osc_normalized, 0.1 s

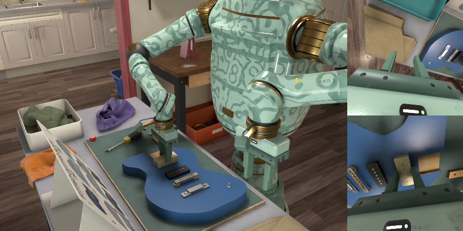R 354 -86 80, 0 0 -100, 0 -100 0, 33. L 354 360 264, 0 0 -100, 9 -100 0, 46. Base. Camera 818 800 733, -44 -78 -44, -86 51 -3

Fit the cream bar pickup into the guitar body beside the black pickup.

[-0.003, -0.002, -0.017, 0.000, 0.000, 0.000, 0.58, 0.000, 0.000, 0.000, 0.000, 0.000, 0.000, 0.17, 0.000, 0.000, 0.000]
